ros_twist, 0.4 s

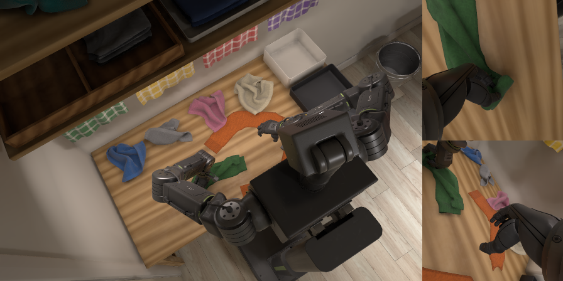R 357 -117 952, 0 0 -100, 87 50 0, 50, tips 13 8 105, 18 71 105, 3 71 105, -10 71 102, -23 72 91. L 343 252 835, -35 77 -53, -23 48 85, 11, tips 14 -29 104, 16 -53 105, 3 -52 105, -11 -53 102, -23 -53 92. Base. Camera -42 253 2288, 36 -11 -93, -51 -85 -10

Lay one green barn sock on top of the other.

right_twist: {linear: {x: 0.000, y: 0.000, z: 0.000}, angular: {x: 0.00, y: 0.00, z: 0.00}}
right_gripper: {position: 0.050}
right_thumb: {thumb_x: 0.000, thumb_y: 0.000, thumb_z: 0.000}
right_index: {index_x: 0.000, index_y: 0.000, index_z: 0.000}
right_middle: {middle_x: 0.000, middle_y: 0.000, middle_z: 0.000}
right_ring: {ring_x: 0.000, ring_y: 0.000, ring_z: 0.000}
right_little: {little_x: 0.000, little_y: 0.000, little_z: 0.000}
left_twist: {linear: {x: 0.000, y: -0.002, z: 0.003}, angular: {x: -0.04, y: 0.00, z: 0.00}}
left_gripper: {position: 0.028}
left_thumb: {thumb_x: 0.000, thumb_y: 0.010, thumb_z: -0.001}
left_index: {index_x: 0.002, index_y: -0.009, index_z: -0.001}
left_middle: {middle_x: 0.000, middle_y: -0.021, middle_z: -0.001}
left_ring: {ring_x: 0.000, ring_y: -0.011, ring_z: 0.000}
left_little: {little_x: -0.001, little_y: -0.016, little_z: 0.001}
cmd_vel: {linear: {x: 0.000, y: 0.000}, angular: {z: 0.000}}
